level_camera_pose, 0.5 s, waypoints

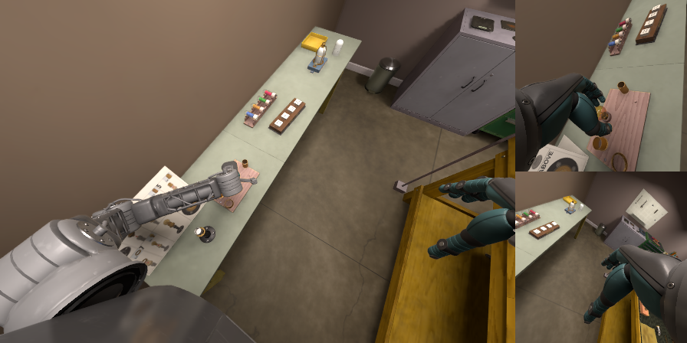R 300 281 49, 0 100 0, 57 0 82, 96, tips 15 -12 123, 21 106 124, 4 106 125, -13 107 122. L -102 716 309, 0 100 0, 24 0 -97, 46, tips 15 -16 124, 24 -78 125, 6 -77 125, -10 -40 66. Base. Camera 1748, 0 91 43, 100 0 0
R575570262500600500557500582096t500500500i500500500m500500500r500500500 L474679327500600500524500403046t500500500i500500500m500500500r500500500 B500500500

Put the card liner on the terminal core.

L481699364500600500548500412046m499500500
